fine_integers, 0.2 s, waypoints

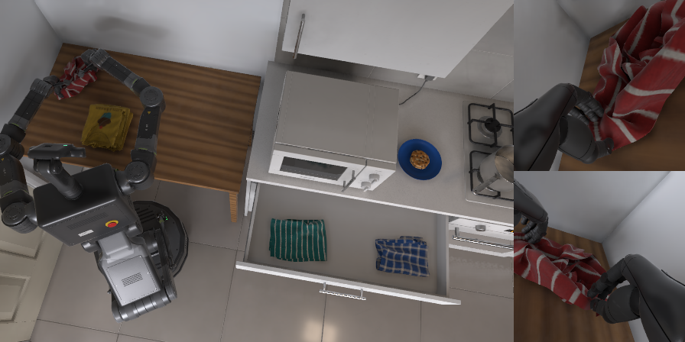R 735 -158 891, 14 7 -99, 89 42 15, 0, tips 13 38 124, 25 50 125, 5 55 125, -10 43 56, -22 42 51. L 732 37 800, 1 0 -100, -100 5 -1, 35, tips 15 -22 124, 21 -72 126, 4 -72 125, -13 -72 121, -28 -74 109. Base. Camera -524 -402 2441, 29 -17 -94, -39 -92 5
73481,-15754,89118,16368,25795,1979,0,1295,3822,12439,2457,4952,12538,491,5471,12547,-1005,4305,5589,-2183,4152,5109,73182,3730,80034,-21559,22727,-180,3533,1533,-2158,12432,2084,-7198,12561,414,-7186,12480,-1259,-7239,12148,-2777,-7432,10907,0,0,0

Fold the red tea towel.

73482,-15784,89119,16372,25794,1982,0,1990,7621,10380,1828,3151,11625,503,3634,11458,-1018,4334,5570,-2141,4135,5150,73188,3728,79307,-21511,22730,-199,3534,1530,-2169,12432,2139,-7226,12495,412,-7192,12476,-1294,-7227,12140,-2781,-7436,10904,-17,-9,3
